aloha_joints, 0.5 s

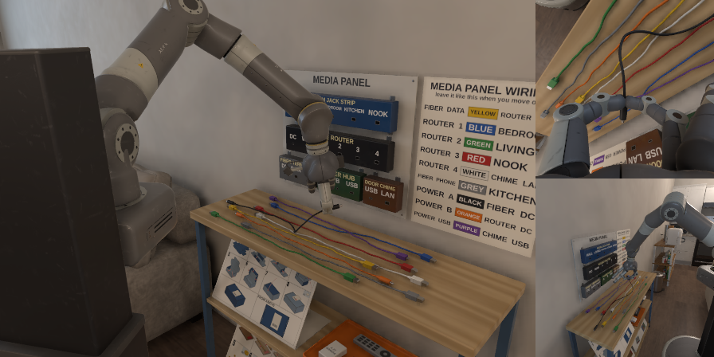R joints 1 53 -46 101 -116 -46 107, 531 -362 110, 7 -14 -99, 98 21 4, 0, tips 0 -11 158, 30 126 155, 0 10 160, -30 126 155. Torso joints 807. Base. Camera -561 -465 582, 92 23 -33, 23 -97 -3
[0.026, 0.922, -0.803, 1.768, -2.030, -0.805, 1.867, 0.00, 0.000, -0.011, 0.158, 0.030, 0.126, 0.155, 0.000, 0.010, 0.160, -0.030, 0.126, 0.155, 0.807, 0.000, 0.000, 0.000]

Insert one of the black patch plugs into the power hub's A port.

[0.034, 0.899, -0.704, 1.709, -2.076, -0.811, 1.621, 0.00, 0.000, 0.003, 0.148, 0.030, 0.127, 0.155, 0.000, -0.013, 0.144, -0.030, 0.126, 0.155, 0.807, 0.000, 0.000, 0.000]
